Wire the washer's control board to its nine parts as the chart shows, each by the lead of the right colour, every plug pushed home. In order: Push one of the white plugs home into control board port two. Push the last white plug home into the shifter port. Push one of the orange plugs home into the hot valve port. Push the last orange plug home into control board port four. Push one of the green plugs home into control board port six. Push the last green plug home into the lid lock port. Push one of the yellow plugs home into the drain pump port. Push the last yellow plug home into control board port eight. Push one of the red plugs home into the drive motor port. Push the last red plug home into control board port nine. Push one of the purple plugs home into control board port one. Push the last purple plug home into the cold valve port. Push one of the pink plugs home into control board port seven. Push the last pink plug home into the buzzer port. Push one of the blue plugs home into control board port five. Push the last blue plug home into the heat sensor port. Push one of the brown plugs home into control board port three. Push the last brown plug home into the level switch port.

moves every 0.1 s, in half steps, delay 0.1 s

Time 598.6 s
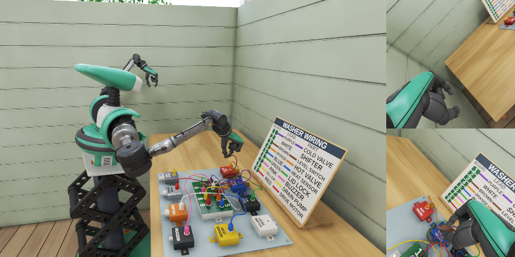C518 R542603470496600506583500556002t517534624i516557625m507545563r490543555l478542551e452580418 L426552662500600500400500502016t515475624i516432625m507457574r490460565l479461560e348565650

R548502377477494483500
R548502377475494483500
R547502379475494485500
R547502379477494483500
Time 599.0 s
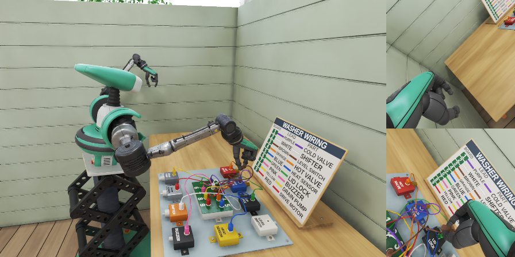C518 R553603444507599491580500560002t517534624i516557625m507545563r490543555l478542551e453579418 L426552662500600500400500502016t515475624i516432625m507457574r490460565l479461560e348565650

R546512383477494483500e515504505
R543528390477494483500
R535550407479494483500
R527572428481496484500
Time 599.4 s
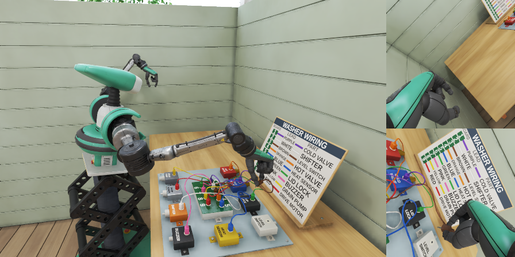C518 R562607421519595477577500564002t517534624i516557625m507545563r490543555l478542551e455580419 L426552662500600500400500502016t515475624i516432625m507457574r490460565l479461560e348565650

R520582451484496487500
R512576472488498489500
R505560485
R501540496
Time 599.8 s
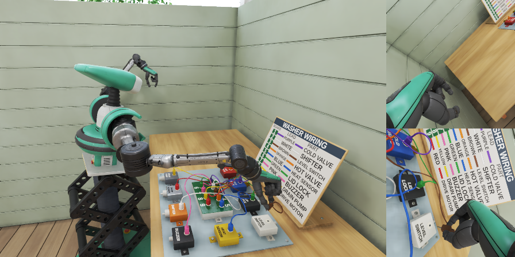C518 R566622411527591468576500565002t517534624i516557625m507545563r490543555l478542551e454580418 L426552662500600500400500502016t515475624i516432625m507457574r490460565l479461560e348565650

R500522500t502512496i502488496
Rt501508498i501492498
Rr499501501
Rm500500501
